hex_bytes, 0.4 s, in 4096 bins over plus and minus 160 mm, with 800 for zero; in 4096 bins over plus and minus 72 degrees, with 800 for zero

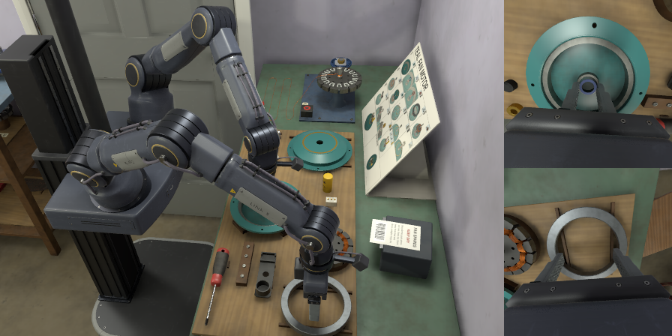R 82 898 584, 0 100 0, -16 0 -99, 88. L -22 918 892, 0 100 0, -15 0 -99, 30. Base. Camera 958, -4 66 75, 100 6 0

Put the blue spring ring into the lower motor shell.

8008008008008008003338067F781C8027FF807C45800800800
